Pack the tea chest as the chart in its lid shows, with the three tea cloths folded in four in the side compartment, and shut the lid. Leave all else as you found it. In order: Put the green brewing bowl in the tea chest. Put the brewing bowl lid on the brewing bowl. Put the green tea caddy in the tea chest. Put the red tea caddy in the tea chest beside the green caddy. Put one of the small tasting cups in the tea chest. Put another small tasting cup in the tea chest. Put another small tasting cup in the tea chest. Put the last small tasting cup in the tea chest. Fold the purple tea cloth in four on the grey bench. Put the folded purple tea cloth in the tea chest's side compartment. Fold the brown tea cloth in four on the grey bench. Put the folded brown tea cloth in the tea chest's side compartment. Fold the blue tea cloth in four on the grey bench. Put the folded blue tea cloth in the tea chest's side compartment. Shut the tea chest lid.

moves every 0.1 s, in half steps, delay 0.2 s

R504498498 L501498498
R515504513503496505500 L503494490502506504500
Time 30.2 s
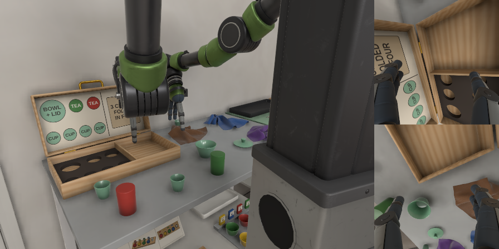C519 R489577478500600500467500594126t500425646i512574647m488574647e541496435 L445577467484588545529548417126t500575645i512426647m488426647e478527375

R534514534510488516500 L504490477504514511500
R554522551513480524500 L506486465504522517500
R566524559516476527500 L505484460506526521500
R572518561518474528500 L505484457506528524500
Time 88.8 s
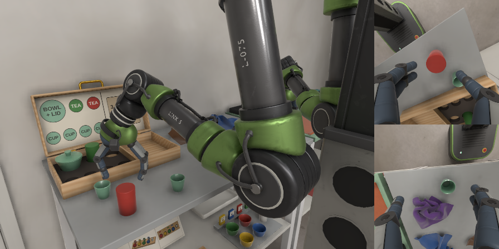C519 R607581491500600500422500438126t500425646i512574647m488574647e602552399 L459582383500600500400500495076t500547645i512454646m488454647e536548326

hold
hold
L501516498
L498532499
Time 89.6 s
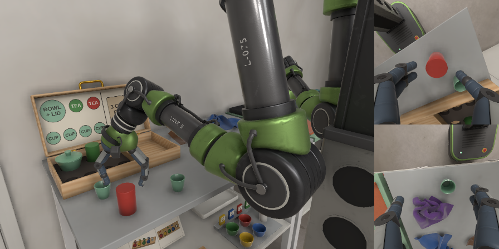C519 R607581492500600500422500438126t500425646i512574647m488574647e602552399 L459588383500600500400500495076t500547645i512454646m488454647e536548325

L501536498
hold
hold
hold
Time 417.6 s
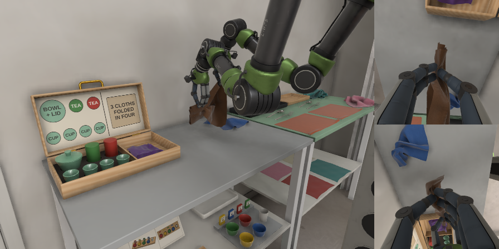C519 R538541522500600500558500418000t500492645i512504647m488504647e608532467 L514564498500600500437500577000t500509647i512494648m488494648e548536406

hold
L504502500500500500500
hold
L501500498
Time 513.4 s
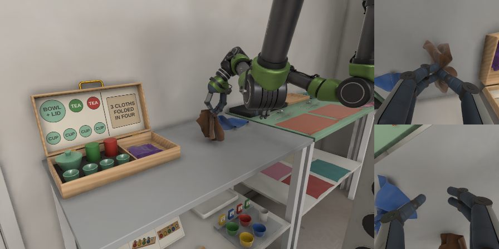C519 R590586531500600500528500404042t500470645i512529646m488530646e644541443 L529570497490599513406495468000t500509645i512497646m488496646e555534412

L488466500498536506500
L486468500498534506500
L481472500497534505500
L478478500497534505500
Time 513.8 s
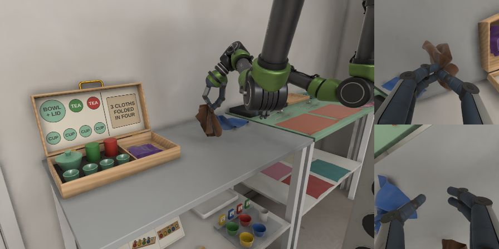C519 R590586531500600500528500404042t500470645i512529646m488530646e644541443 L528565498490599513401492485000t500509645i512497646m488496646e555535410

L477484499497534505500
L474486500497534505500
L472488499497534505500
L472488499498536506500
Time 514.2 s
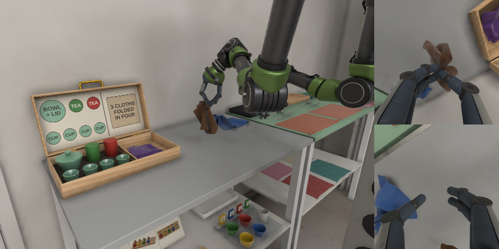C519 R590586531500600500528500404042t500470645i512529646m488530646e644541443 L524561498490599513401489506000t500509645i512497646m488496646e553536408

L472488499498536506500
L472488499498536506500
L472488499497534505500
L472488499497534505500
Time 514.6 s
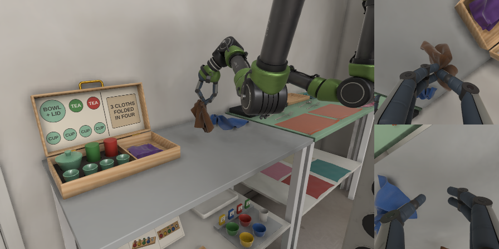C519 R590586531500600500528500404042t500470645i512529646m488530646e644541443 L520560498489599514404486524000t500509645i512497646m488496646e553536406

L472488499497534505500
L472488499497536505500
L472488499497536505500
L472488499497534505500
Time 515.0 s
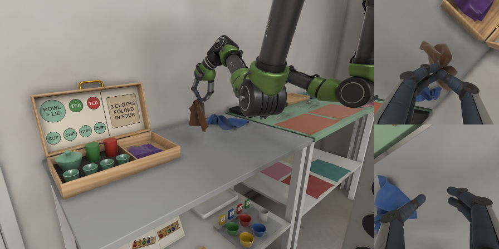C519 R590586531500600500528500404042t500470645i512529646m488530646e644541443 L515558499489599513410485542000t500508645i512497646m488496646e551537404

L472488499498534506500
L471486501498534506500
L471488501497536505500
L474488500497534505500
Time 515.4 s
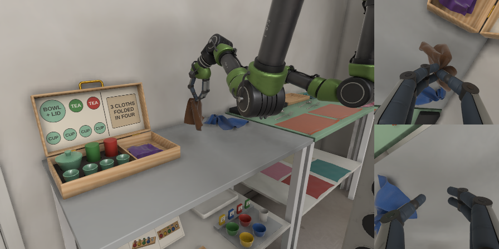C519 R590586531500600500528500404042t500470645i512529646m488530646e644541443 L511557499489599513421483559000t500508645i512497646m488496646e550537403

L481492500498524503500
hold
L497496498
hold
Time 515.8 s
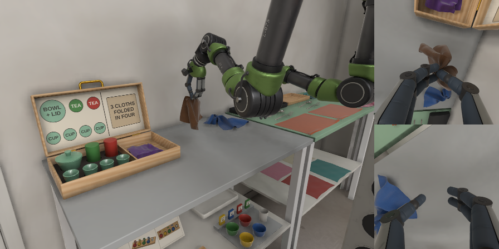C519 R590586531500600500528500404042t500470645i512529646m488530646e644541443 L507555499489599513432483572000t500508645i512497646m488496646e548537403

hold
hold
hold
hold
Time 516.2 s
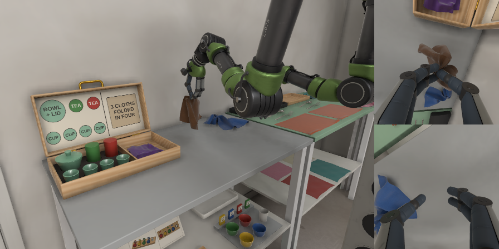C519 R590586531500600500528500404042t500470645i512529646m488530646e644541443 L506555499489598514433483572000t500508645i512497646m488496646e548537403

hold
hold
hold
hold
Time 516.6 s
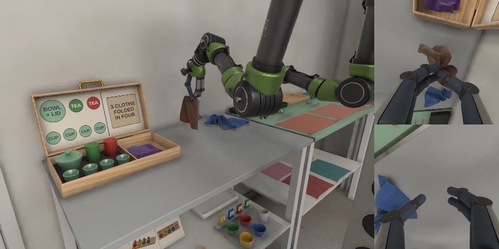C519 R590586531500600500528500404042t500470645i512529646m488530646e644541443 L506555499489598514433483572000t500508645i512497646m488496646e548537403

R474490495495496508500t500498500i500502500m500502500
R448484493492492516500t500489500i500511500m500510500
R427478491488490523500t500481500i500519500m500518500
R418476490485490526500
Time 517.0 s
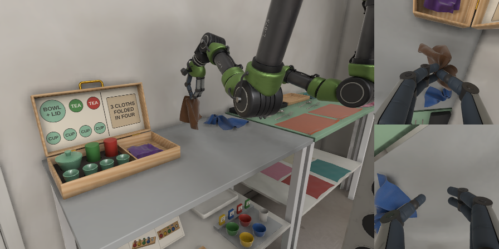C519 R588586531498600498529499404044t500469645i512529646m488530646e643541443 L506555499489598514433483572000t500508645i512497646m488496646e548537403

R418476490483490527500t500490500
R418474490483490527500
R419476489483488527500
R417474489484488528500
